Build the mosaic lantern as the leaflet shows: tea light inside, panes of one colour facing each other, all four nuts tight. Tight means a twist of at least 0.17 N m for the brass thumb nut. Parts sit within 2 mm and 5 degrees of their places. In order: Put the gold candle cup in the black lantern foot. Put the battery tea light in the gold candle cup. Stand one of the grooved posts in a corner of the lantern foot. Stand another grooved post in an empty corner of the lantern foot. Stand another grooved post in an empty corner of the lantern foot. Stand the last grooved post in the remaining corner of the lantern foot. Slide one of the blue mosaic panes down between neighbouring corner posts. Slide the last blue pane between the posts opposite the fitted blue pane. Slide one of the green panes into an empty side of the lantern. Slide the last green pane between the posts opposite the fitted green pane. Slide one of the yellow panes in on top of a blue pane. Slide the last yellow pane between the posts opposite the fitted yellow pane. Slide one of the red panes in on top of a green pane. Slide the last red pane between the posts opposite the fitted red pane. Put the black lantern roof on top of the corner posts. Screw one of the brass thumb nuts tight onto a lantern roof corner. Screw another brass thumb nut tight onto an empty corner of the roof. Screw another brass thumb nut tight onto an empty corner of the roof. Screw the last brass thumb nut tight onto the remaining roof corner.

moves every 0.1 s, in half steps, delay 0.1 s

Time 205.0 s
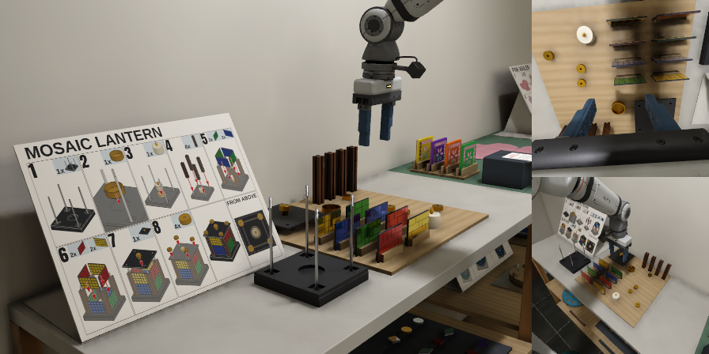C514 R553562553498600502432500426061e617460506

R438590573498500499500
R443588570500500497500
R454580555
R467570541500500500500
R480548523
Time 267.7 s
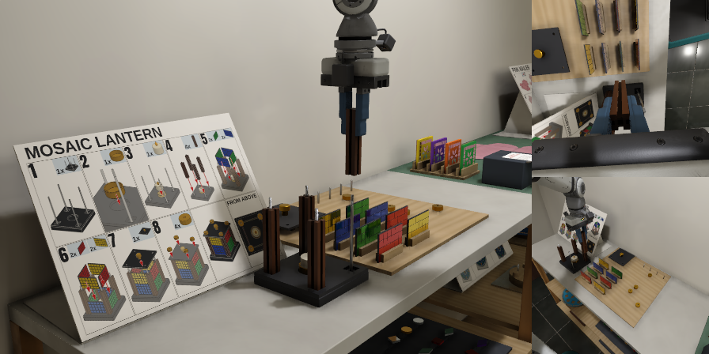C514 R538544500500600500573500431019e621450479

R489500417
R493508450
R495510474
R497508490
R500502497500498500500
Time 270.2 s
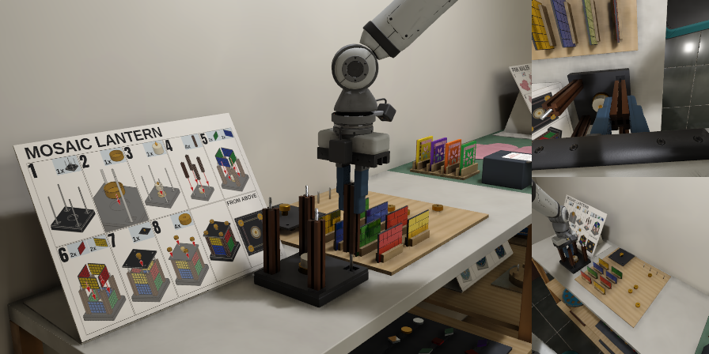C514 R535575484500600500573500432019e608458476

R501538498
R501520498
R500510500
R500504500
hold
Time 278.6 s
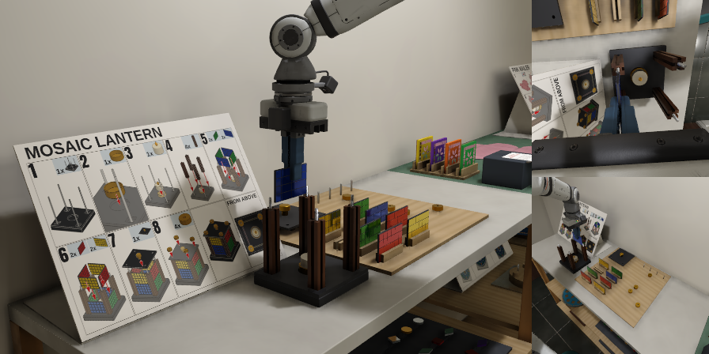C514 R511562493499600498573499432003e596469481

hold
hold
R500510500
R500524500
R500544500
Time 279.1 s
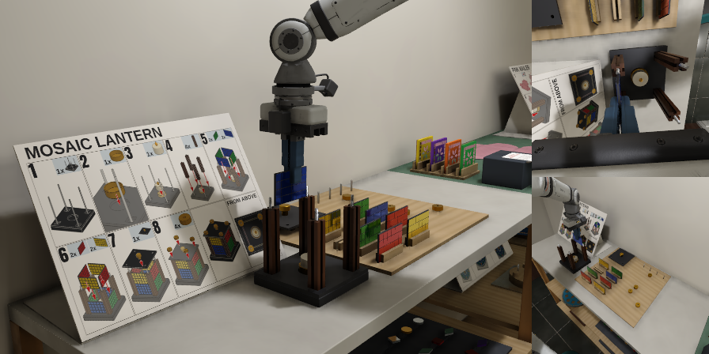C514 R511563493499600498573500432003e596469481

R501572498
R503594502
R508602509
R508604509
R496504502500500500500
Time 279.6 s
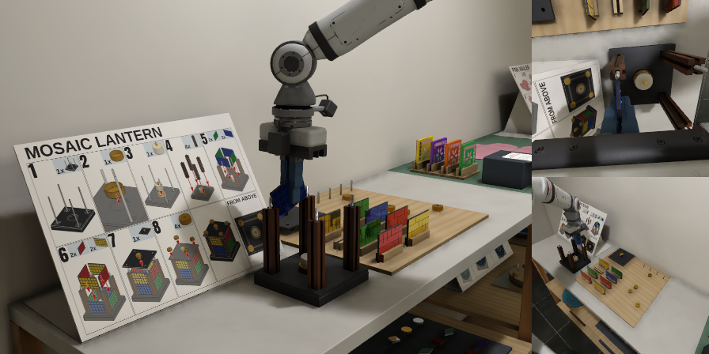C514 R510571493497600498574501432003e593472481

hold
hold
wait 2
R500502500
R500498500501500498500
R502490501501500496500
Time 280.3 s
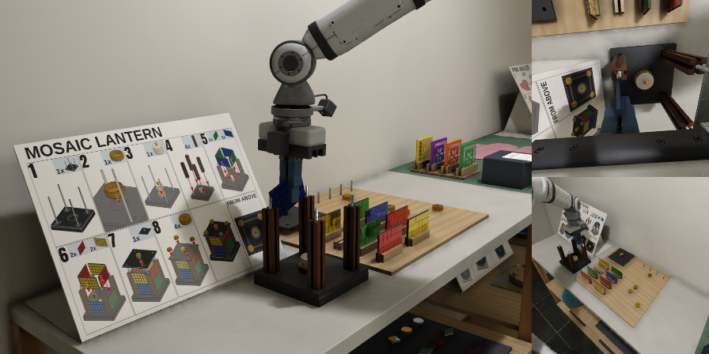C514 R510571493497600498574501432003e594472481

R503480500502502494500
R504472501
R503464502502502497500
R503458502
R500456500
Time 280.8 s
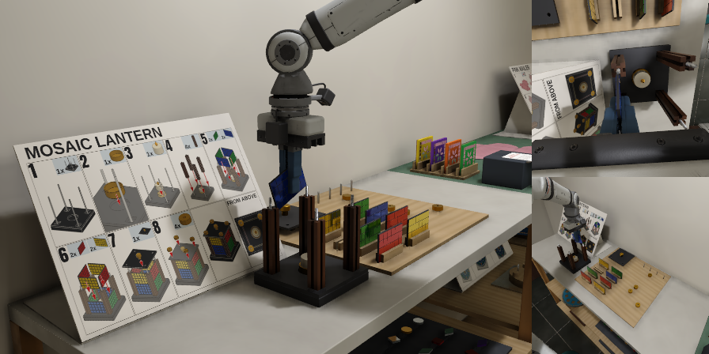C514 R510565493501600500573499431003e595470480

R500464500
R500476500
R500488500
hold
hold
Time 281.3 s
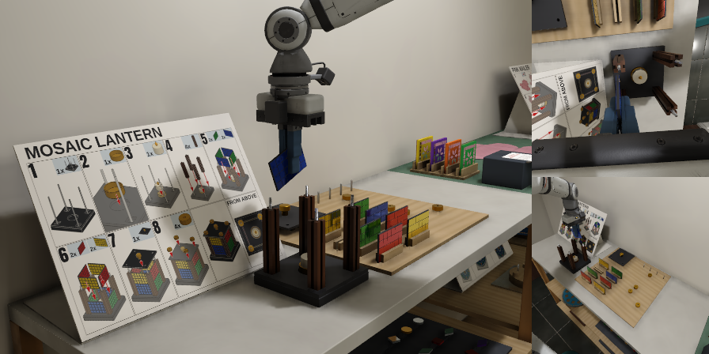C514 R510558493501600500573499431003e596469480

hold
R500490500
R503482500
R510474503499500502500
R521476508
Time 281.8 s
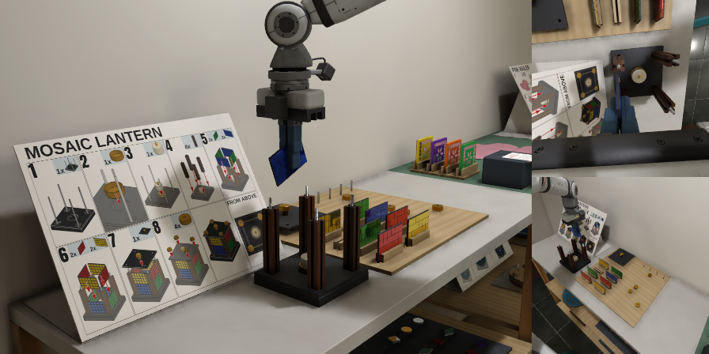C514 R511555493500600500573499431003e598467480

R540486517496500505500
R556504525494498505500
R575524533492498507500
R583544539491500508500
R580558547491500508500
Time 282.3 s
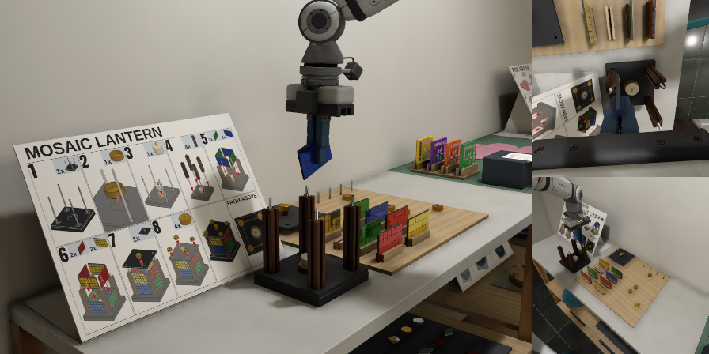C514 R526558500494600494573500432003e610458484

R567564557490500507500
R548570566488500509500
R532574571490500510500
R519576564491500508500
R511576553494500508500
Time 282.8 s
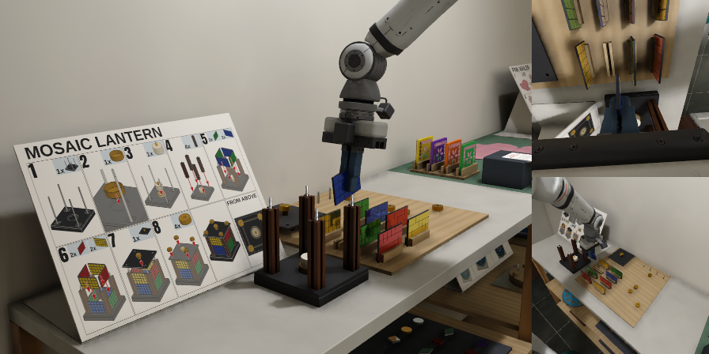C514 R538577516486598485573500432003e611460495

R505570534495500506500
R503558520
R501542508
R502528501
R500512500
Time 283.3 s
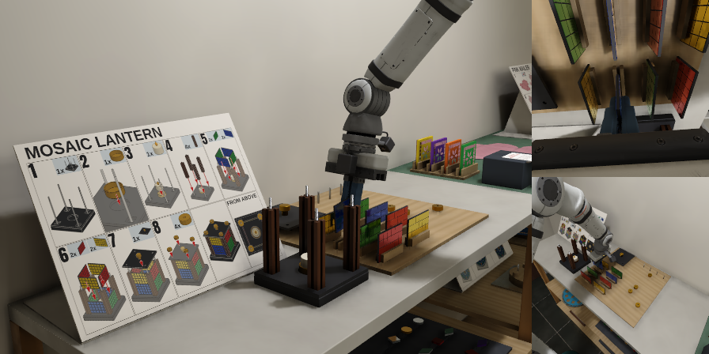C514 R539591521484597482573500432003e605467502

hold
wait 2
R501502498
R500508497
R500514497497500500500
R498514499
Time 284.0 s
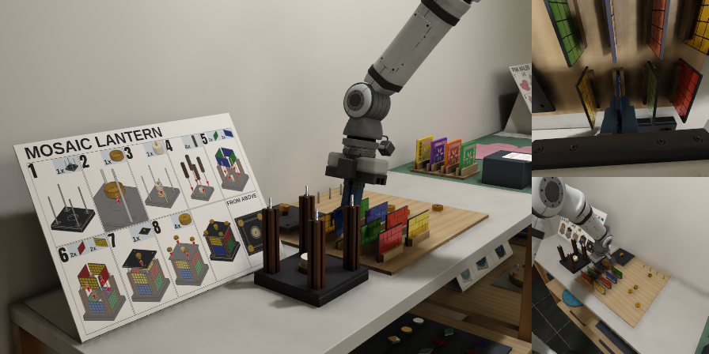C514 R539592521484597482573500432003e604468502

R500514500
R501512498
R501510498
R500508500
hold
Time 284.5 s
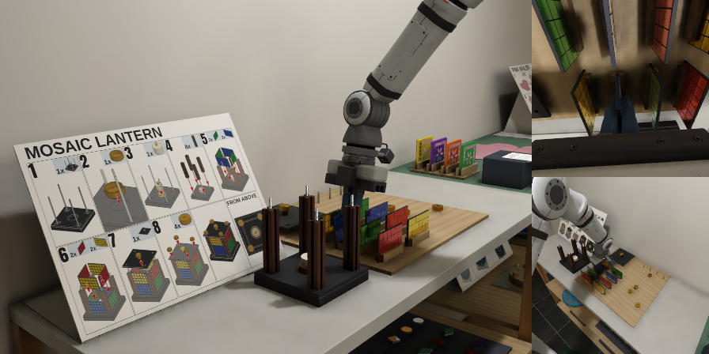C514 R539595521483597481573500432003e603470503

hold
hold
R500500500
R500502500
R500506500
R501508498
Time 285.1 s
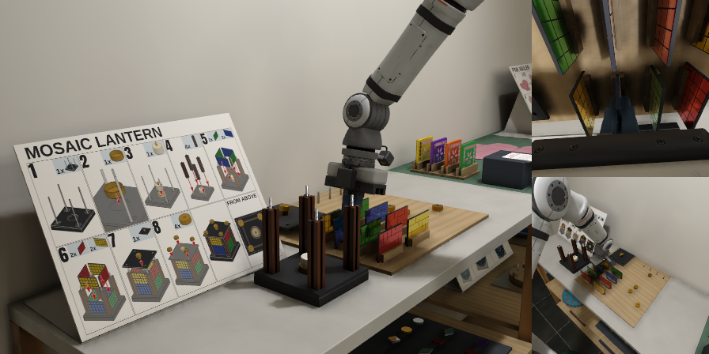C514 R538597521483597481573500432003e602470503

R501508498
R500506500
hold
hold
R500502500500500500515
hold
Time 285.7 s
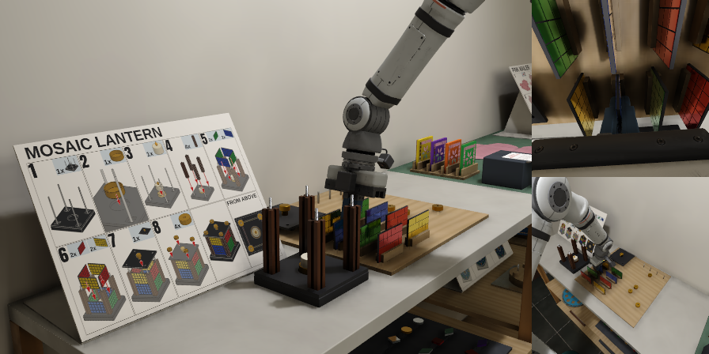C514 R538598521483597481573500432003e602471504

hold
hold
hold
hold
hold
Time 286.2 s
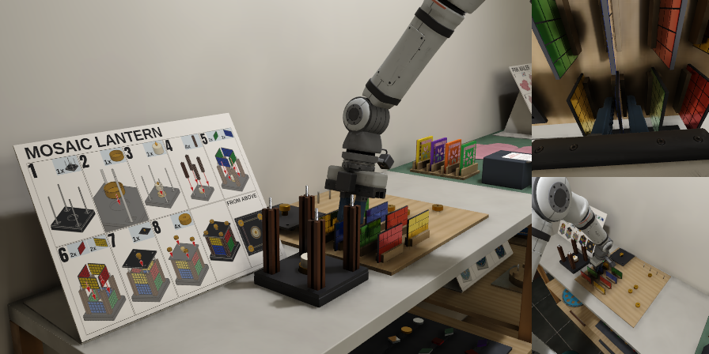C514 R538598521483597481573500432018e601471504

hold
R503494500505500496500
R503490502510500490500
R503484502518500483500
R504480505523500480500
R502480504523500482500
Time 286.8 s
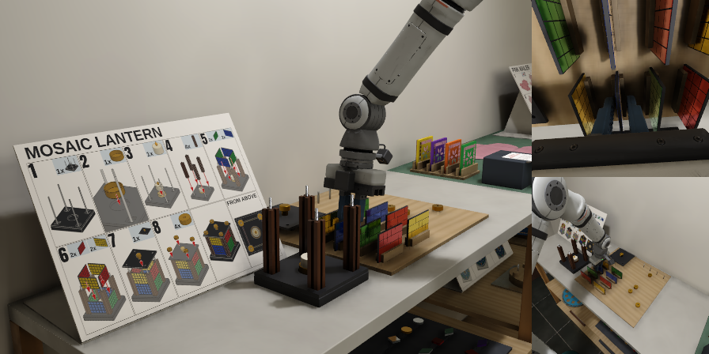C514 R539596521492599490573499432018e601470499

R503486502517500488500
R503494502508500493500
hold
hold
hold
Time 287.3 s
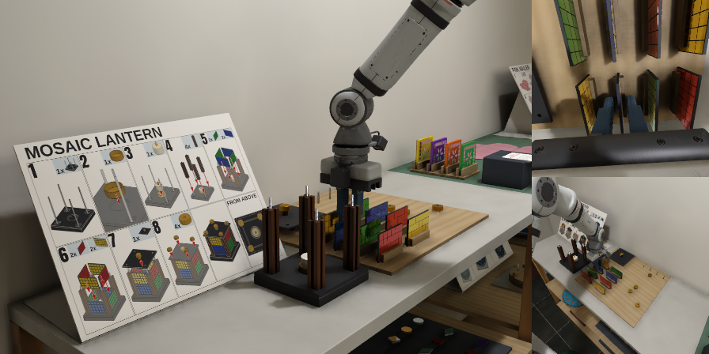C514 R540594522500600500573500432018e600469497

R500502497
R498504496500500500482
hold
R498502499
hold
hold
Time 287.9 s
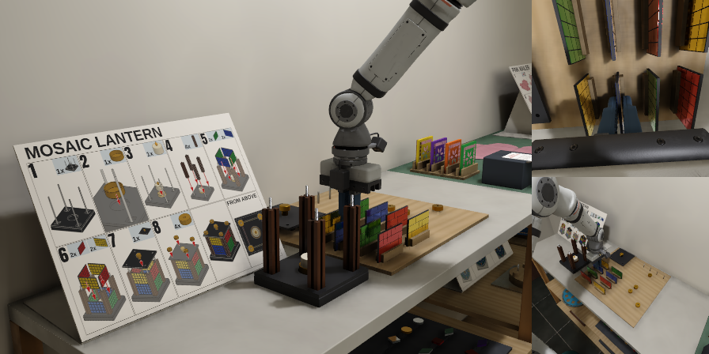C514 R539594522500600500573500432004e600470497

hold
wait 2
R500490500
R500478500
R500456500
R503440500
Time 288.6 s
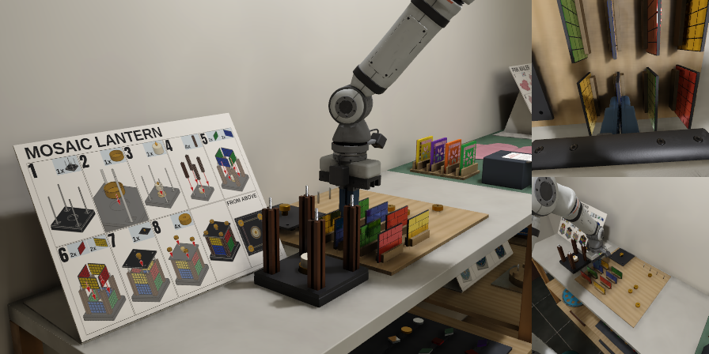C514 R539590522500600500573500432003e602468496

R501422498
R499412492
R495412476
R494420458
R484432438
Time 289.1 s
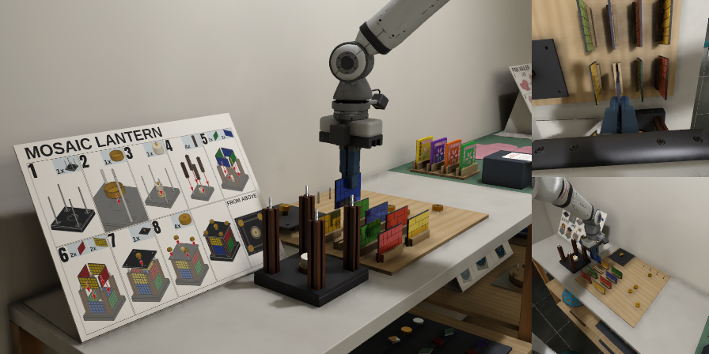C514 R539569517500600500573500432003e611459490

R470444423
R450454420
R432460427
R417468441
R410476450
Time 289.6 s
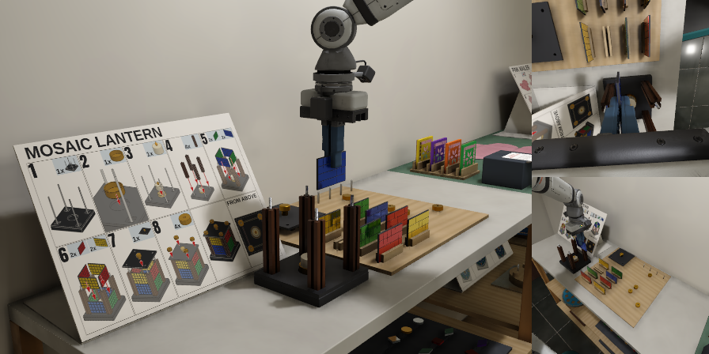C514 R525557499500600500573500432003e607460482

R420486463
R439496472
R463502483
R482506491
R494506498
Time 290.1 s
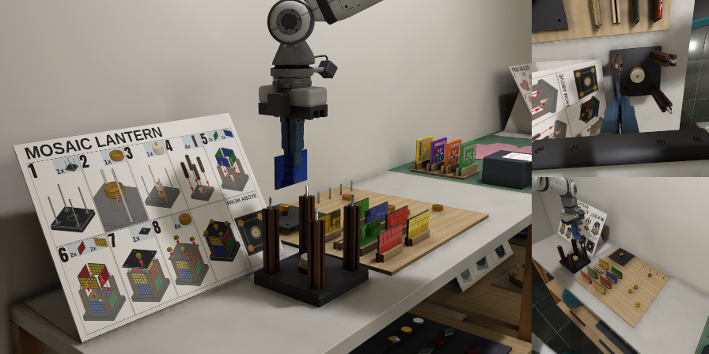C514 R511555492500600500573500432003e597468479

hold
hold
R500498500
R500500500
R500506500
R500514500
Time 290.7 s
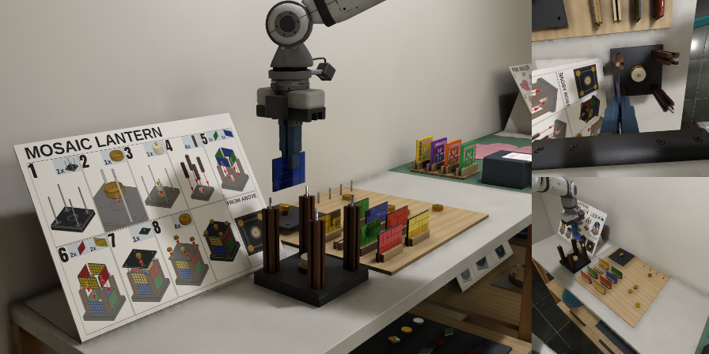C514 R510556492500600500573500432003e597468480

R500524503
R502530501
R500526500
R500520500
R500512500
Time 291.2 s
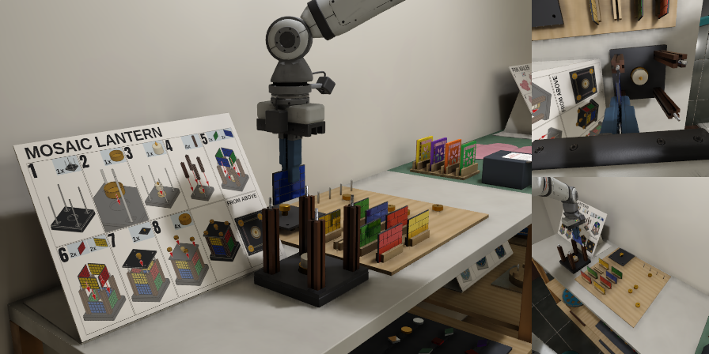C514 R510563492500600500573500432003e595470480

R500506500
R500502500
hold
hold
hold
R501510498
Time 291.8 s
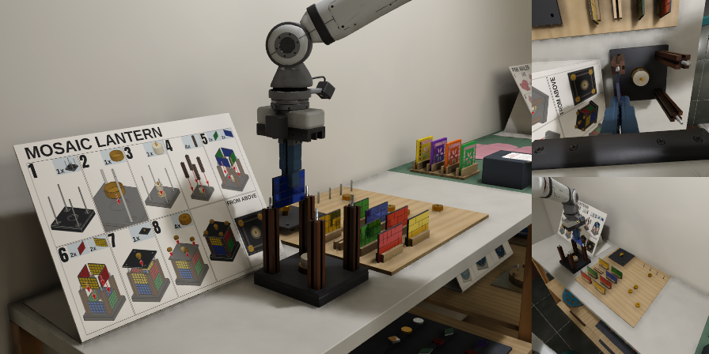C514 R510564493500600500573500432003e595470480

R501524498
R500544500
R500558500
R502568501
R500568500500500500500
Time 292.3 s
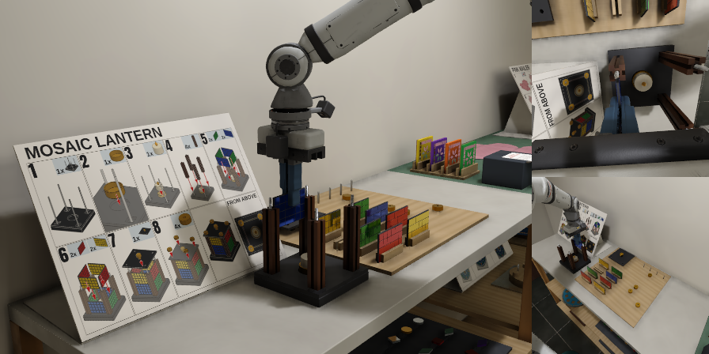C514 R510576492500600500573500432003e591474480

R500566500
R501558498
R503544500
R500530500
R500518500
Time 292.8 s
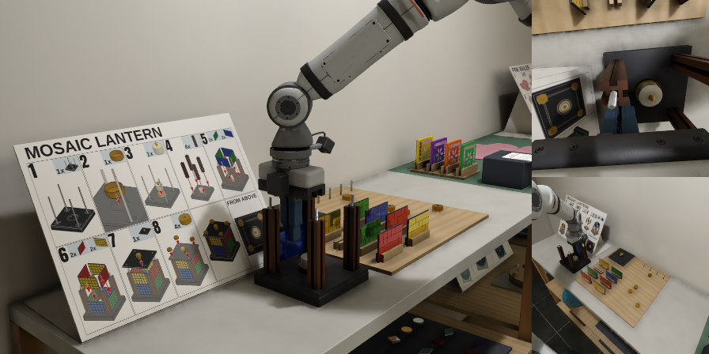C514 R510589492500600500573500432003e587480481

R500510500
hold
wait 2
R500500500500500500515
hold
hold
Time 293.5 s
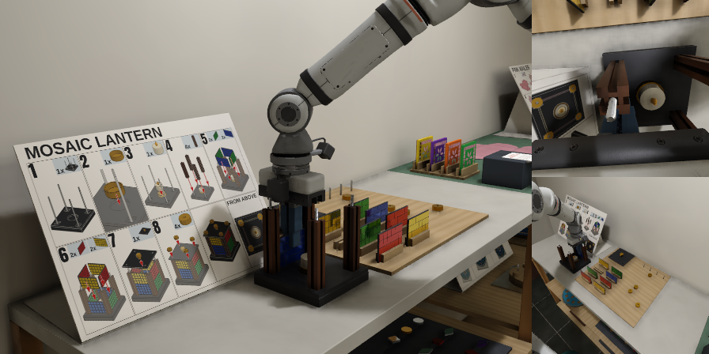C514 R510591492500600500573500432004e586481481

hold
R500500500
hold
hold
hold
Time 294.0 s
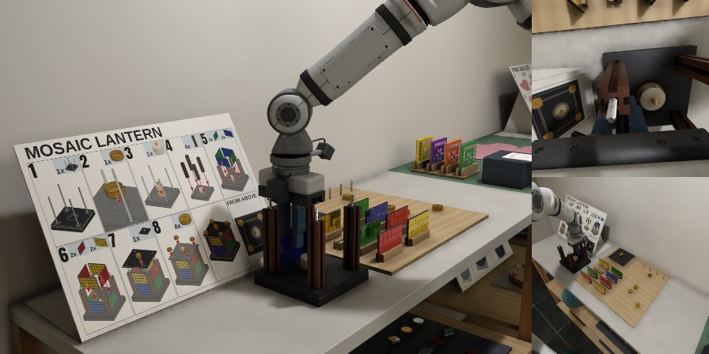C514 R510591492500600500573500432018e586481481

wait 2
R500488500
R500474500
R500450500
R500432500
R500412500
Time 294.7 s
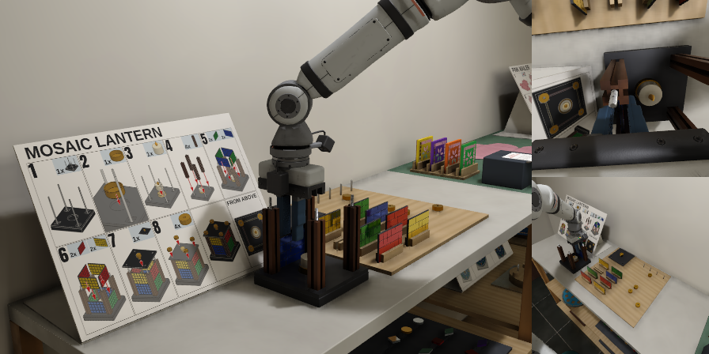C514 R510584492500600500573500432018e589477481

R503404502
R513414512
R527434527
R547462550
R564488568
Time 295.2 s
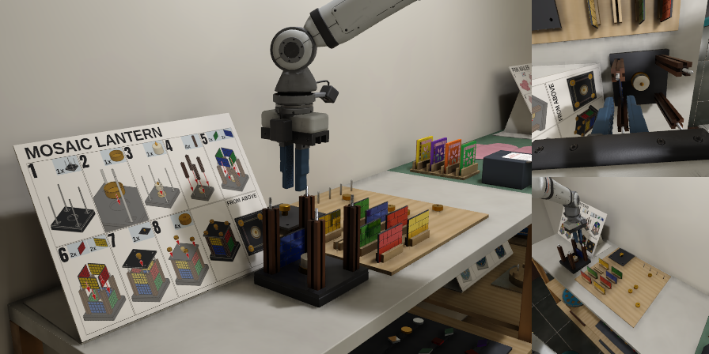C514 R514563496500600500573500432018e599467482

R578508583
R586520592
R591524595
R591524595
R590524594
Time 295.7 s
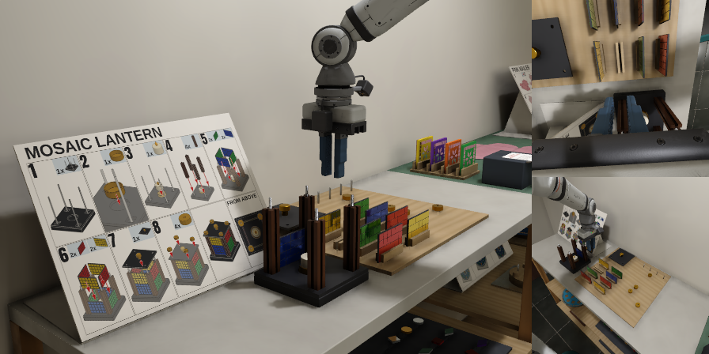C514 R535567519500600499573500432018e610459492

R588526590
R579536581
R564544568
R544550545
R525552526
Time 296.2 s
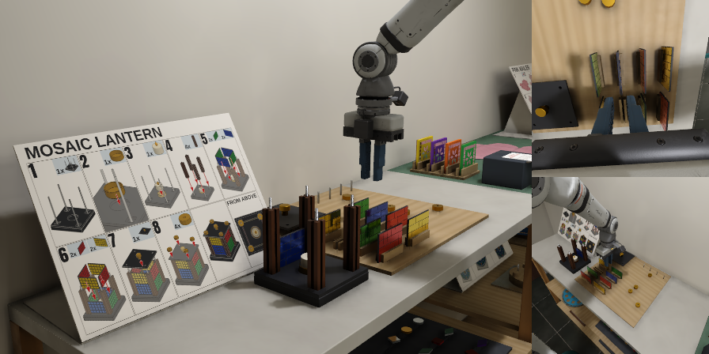C514 R554575538499600499573500432018e616458501

R512542511
R505530504
R502516501
R500504500
hold
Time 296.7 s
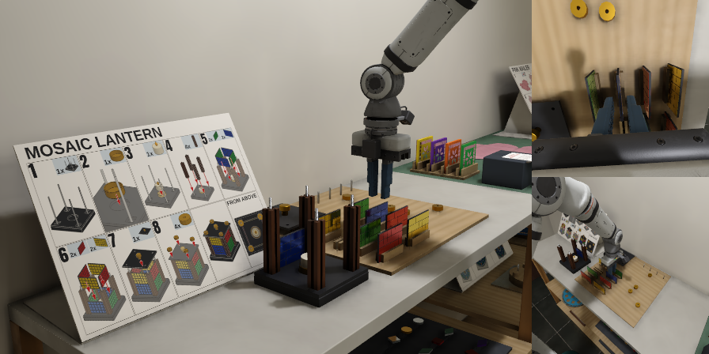C514 R558584542500600499573500432018e613462505

hold
hold
hold
R500508500
R498518499
R500532497
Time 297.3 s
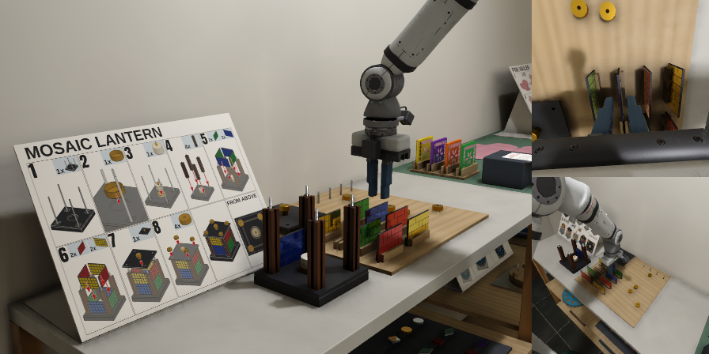C514 R558585542500600500573500432018e613463505

R500540497
R501538498
R500528500
R500516500
R500506500
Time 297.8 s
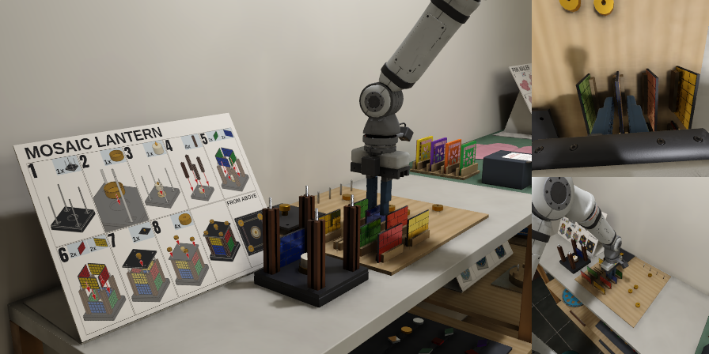C514 R557594541500600500573500432018e609467507

hold
R500500500500500500482
hold
hold
hold
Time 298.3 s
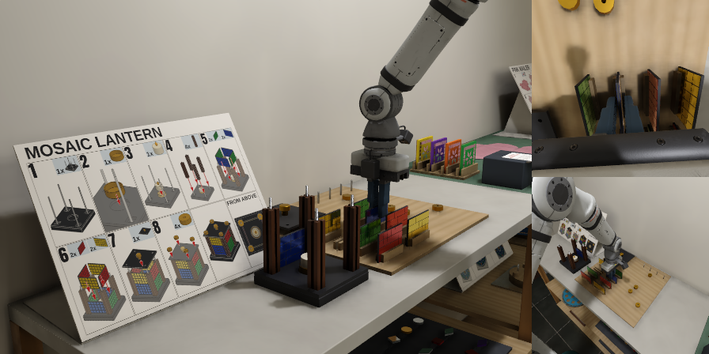C514 R557594541500600500573500432004e609467508

hold
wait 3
R500488500
R501474498
R500450497
R498434493
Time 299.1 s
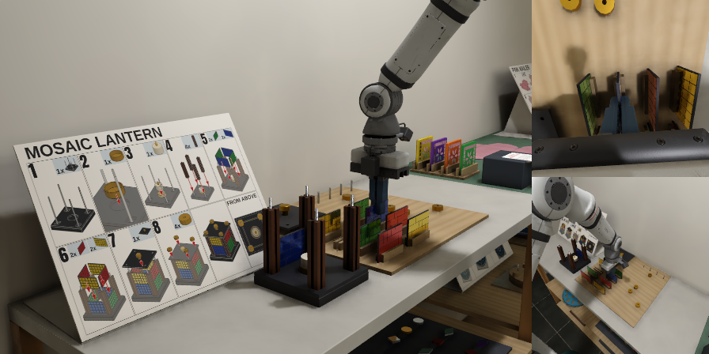C514 R557591541500600500573500432003e611464506

R488422476
R479422454
R468428429
R459438407
R454444394
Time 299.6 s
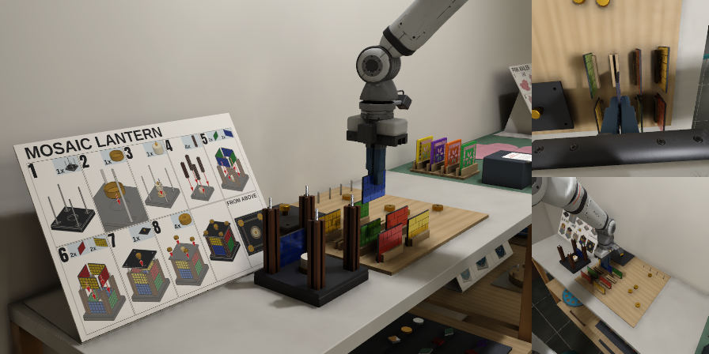C514 R552572530500600500573500432003e617456494

R451448389
R449450387
R448448386
R450448386
R451452389
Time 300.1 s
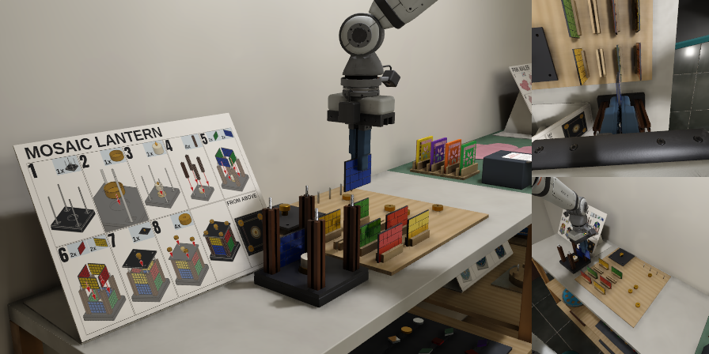C514 R539558501500600500573500432003e616453481

R453462395
R458476409
R470496430
R482514454
R490522477
